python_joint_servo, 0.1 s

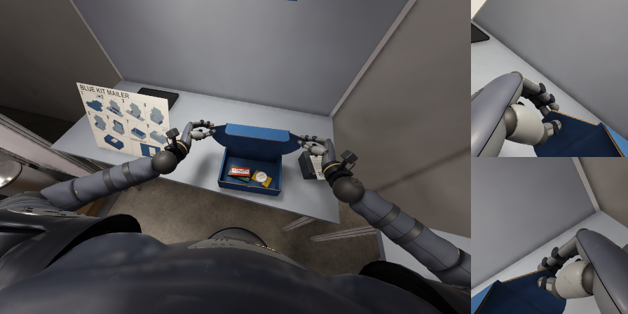R joints 5 58 -39 125 -23 -35 152, 507 -180 197, 55 76 -34, 81 -58 0, 4, tips 15 37 126, 24 55 127, 6 57 126, -10 40 66, -22 39 60. L joints 10 58 -46 125 -25 -38 156, 507 168 197, 55 -77 -34, -81 -58 0, 11, tips 15 -36 124, 23 -62 125, 6 -62 125, -10 -41 66, -21 -39 60. Torso joints 752. Base. Camera 117 11 668, 51 8 -86, 16 -99 0
right.servo_j([0.086, 1.007, -0.680, 2.179, -0.410, -0.614, 2.659])
right.gripper.move(0.004)
right.move_thumb(0.015, 0.037, 0.126)
right.move_index(0.024, 0.055, 0.127)
right.move_middle(0.006, 0.057, 0.126)
right.move_ring(-0.010, 0.040, 0.066)
right.move_little(-0.022, 0.039, 0.060)
left.servo_j([0.178, 1.019, -0.797, 2.183, -0.442, -0.665, 2.718])
left.gripper.move(0.011)
left.move_thumb(0.015, -0.036, 0.124)
left.move_index(0.023, -0.062, 0.125)
left.move_middle(0.006, -0.062, 0.125)
left.move_ring(-0.010, -0.041, 0.066)
left.move_little(-0.021, -0.039, 0.060)
torso.move(0.752)
base.move(0.000, 0.000, 0.000)

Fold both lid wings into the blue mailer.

right.servo_j([0.070, 0.991, -0.660, 2.177, -0.398, -0.609, 2.632])
right.gripper.move(0.000)
right.move_thumb(0.016, 0.049, 0.121)
right.move_index(0.022, 0.048, 0.123)
right.move_middle(0.006, 0.053, 0.123)
right.move_ring(-0.010, 0.040, 0.064)
right.move_little(-0.021, 0.039, 0.058)
left.servo_j([0.147, 0.997, -0.757, 2.180, -0.427, -0.653, 2.680])
left.gripper.move(0.007)
left.move_thumb(0.015, -0.041, 0.124)
